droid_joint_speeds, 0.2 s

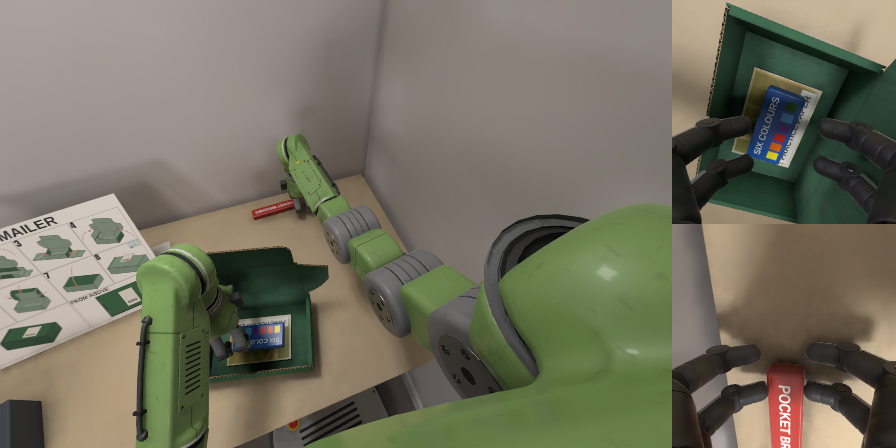R joints -4 41 16 37 148 101 -25, 705 -160 13, 18 0 -98, -98 4 -18, 34, tips 18 -25 130, 18 25 131, -18 24 130, -18 -21 131. L joints -20 -62 96 83 108 161 -52, 332 107 120, 0 0 -100, 100 0 0, 52, tips 18 34 134, 18 -34 134, -18 -34 134, -18 34 134. Torso joints 675. Base. Camera 100 -30 712, 54 -24 -81, -41 -91 0

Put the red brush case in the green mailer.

[-0.13, 0.04, -0.02, -0.03, -0.03, 0.03, 0.08, 0.70, 0.000, -0.007, 0.005, 0.000, 0.007, 0.000, 0.000, 0.017, 0.004, 0.000, -0.017, 0.000, 0.00, 0.00, -0.01, 0.01, 0.00, 0.00, 0.00, 0.58, 0.000, 0.000, 0.000, 0.000, 0.000, 0.000, 0.000, 0.000, 0.000, 0.000, 0.000, 0.000, 0.001, 0.000, 0.000, 0.00]
